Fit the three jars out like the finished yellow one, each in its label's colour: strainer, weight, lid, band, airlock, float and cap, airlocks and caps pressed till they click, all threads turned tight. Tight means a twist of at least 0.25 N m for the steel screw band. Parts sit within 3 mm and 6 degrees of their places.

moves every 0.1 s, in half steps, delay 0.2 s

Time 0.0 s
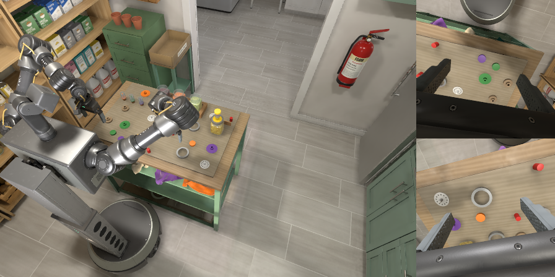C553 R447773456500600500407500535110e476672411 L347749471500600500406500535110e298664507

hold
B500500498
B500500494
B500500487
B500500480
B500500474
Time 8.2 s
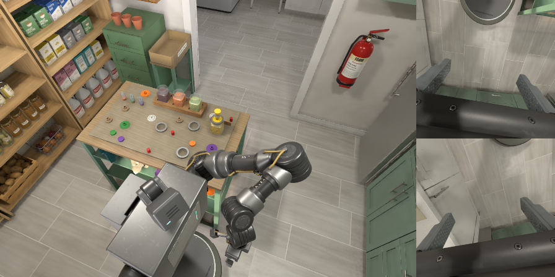C553 R504773208500600500543500590110e456672183 L527749307500600500543500590110e567664352

R503498503 B534501543
L500500503 B538502549
B542502555
B546503559
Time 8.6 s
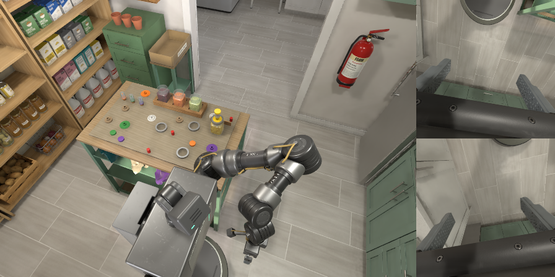C553 R532773210500600500532500595110e483672180 L542749310500600500532500595110e576664359

B549503562
B554503568
B557504571
R501500504 B560504576
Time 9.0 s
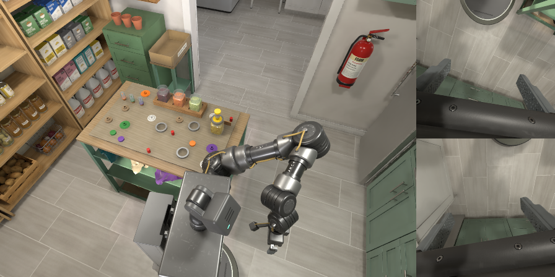C553 R571773219500600500514500599110e527672181 L563749320500600500514500599110e586664374

L502500506 B561505577
B562505579
R500498503 B564505581
B566505582
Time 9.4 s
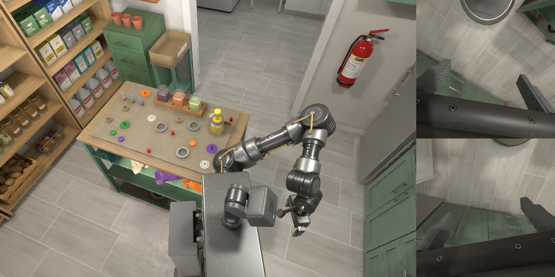C553 R618773241500600500491500600110e583672193 L587749337500600500491500600110e597664395

L500500503 B566506584
B567506586
B567506584
B568506584
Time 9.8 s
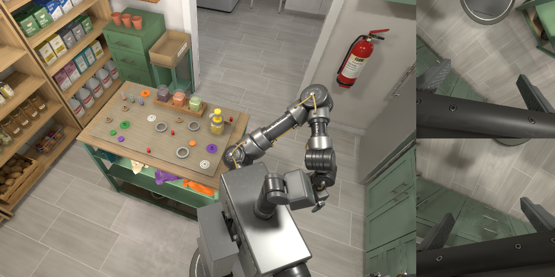C553 R662773276500600500466500594110e639672221 L607749362500600500466500594110e602664420

R497498503 B567506584
B565506581
B563505579
B561505576
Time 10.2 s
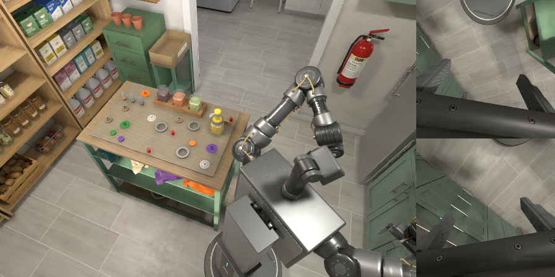C553 R696773323500600500443500582110e688672264 L621749392500600500443500582110e602664446

B561505577
B557505572
B555504567
B552504563
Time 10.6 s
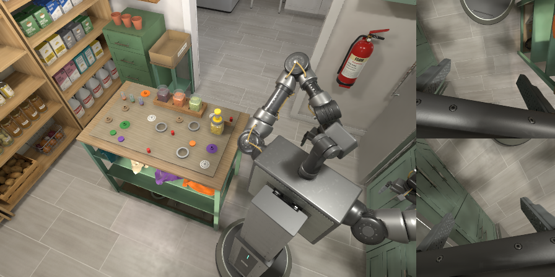C553 R715773371500600500426500567110e723672313 L627749421500600500425500567110e595664470

R497498497 B548504559
B544503554
B540503546
B536502541
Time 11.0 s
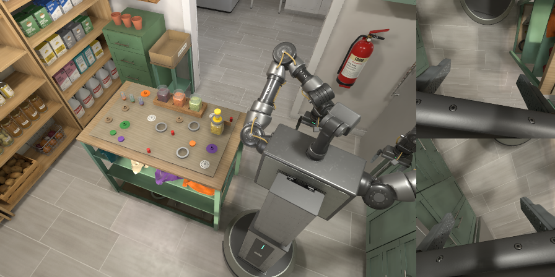C553 R723773420500600500413500549110e744672371 L625749449500600500413500549110e582664491

R499498496 B532502536
L500500497 B528502530
B523501524
B518501516
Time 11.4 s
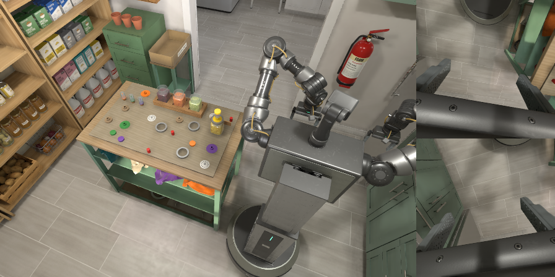C553 R722773448500600500407500537110e750672403 L622749465500600500407500537110e573664501

R500500494 L500498494 B513501512
B508501508
hold
hold
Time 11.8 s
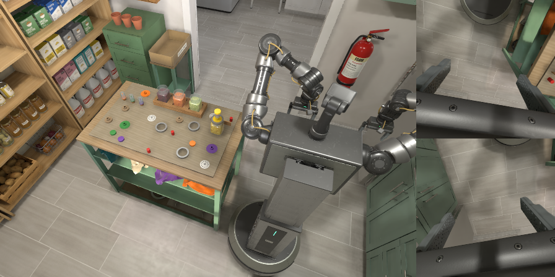C553 R722773459500600500406500533110e751672414 L621750471500600500406500533110e571664506

hold
R499498498
hold
hold
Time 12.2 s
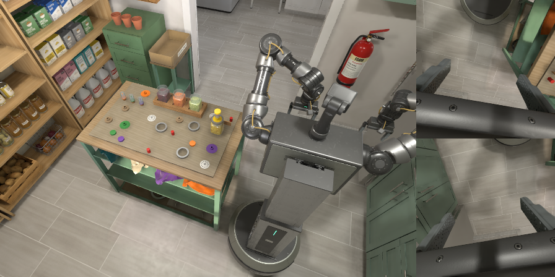C553 R722773458500600500406500534110e751672414 L621749470500600500406500533110e571664506

hold
hold
hold
B500500500
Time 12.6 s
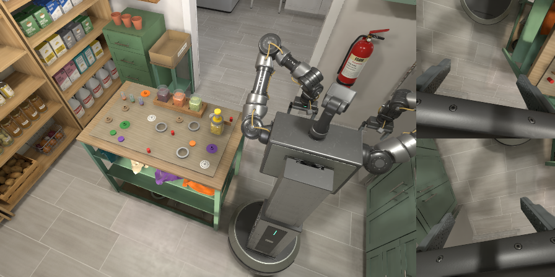C553 R721773459500600500406500533110e751672414 L621749471500600500406500533110e571664506

R504498499
R510494496
R519490491503500500500
R525488486504498502500e507494459
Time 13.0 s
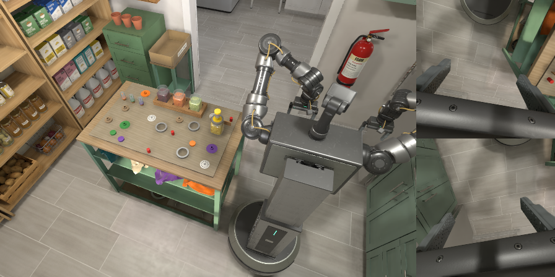C553 R722773458500600500406500533110e751672414 L621749471500600500406500533110e571664506

R531486481504498502500e509494450
R536482477505498503500e511496440
R537482473507496505500e515502429
R538484470508494506500e514508424
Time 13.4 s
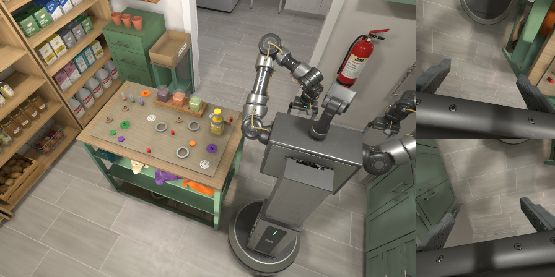C553 R727770455499600503405498532110e753671407 L621749471500600500406500533110e571665505

R535488467509494508500e514514419
R531490465511492509500e515522413
R524494466510488512500e517534413
R517500467513486515500e516544415
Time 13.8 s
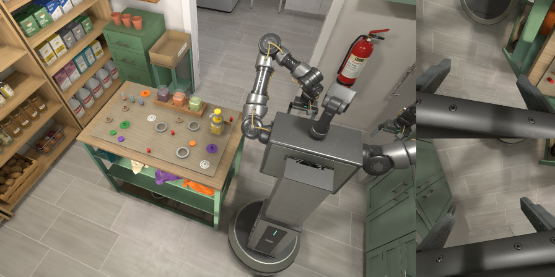C553 R735767449493599510404490527110e757674387 L621749471500600500406500533110e571664506

R508506472517482517500e514554416
R497510479519478518500e515564423
R485514486520474520500e516574436
R475516495523472520500e515582447
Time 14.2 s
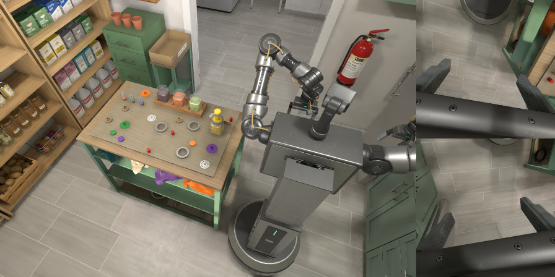C553 R737768443479596519404477513110e760685370 L621749471500600500406500533110e571665506

R464518505527468522500
R454518514528464520500e515592474
R447516522530460519500e515592493
R440512528531456518500e515590508
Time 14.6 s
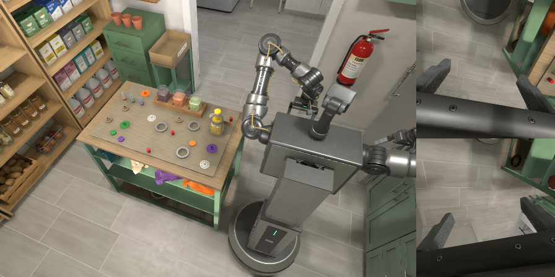C553 R732771443463589528407464491110e762698362 L621749471500600500406500533110e571665506

R435508532533454517500e513584521
R431502536532454515500e511580531
R431498536532456512500
R429492538533454511500e511558552
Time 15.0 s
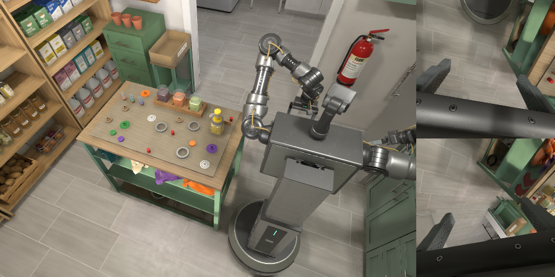C553 R720773448443576531420459455110e765716363 L621749471500600500406500533110e571664506

R433490532532456509500e507550554
R437486531529458506500e504538557
R442486524527462506500e504530557
R447486522525464505500e503522556
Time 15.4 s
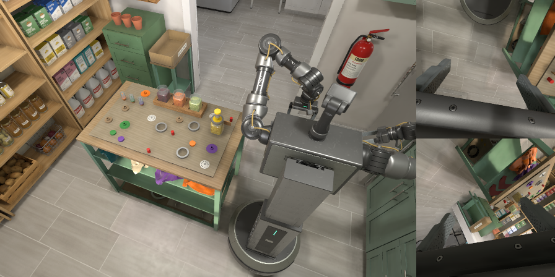C553 R705771456428564526445469423110e767730375 L621749471500600500406500533110e571664506

R453486517521468503500e501516550
R459488514520474501500e501510544
R467490510516478500500e500504537
R475492508511484501500
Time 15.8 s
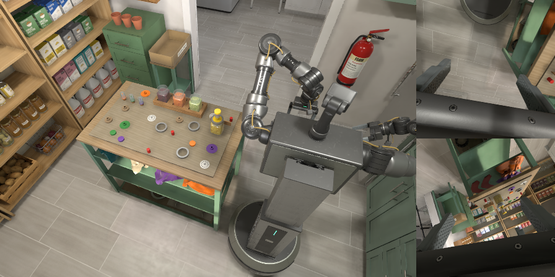C553 R696769459422559519463480409110e768733384 L621749471500600500406500533110e571664506

R483494504508488501500
R491498502
hold
R500498500500500500500
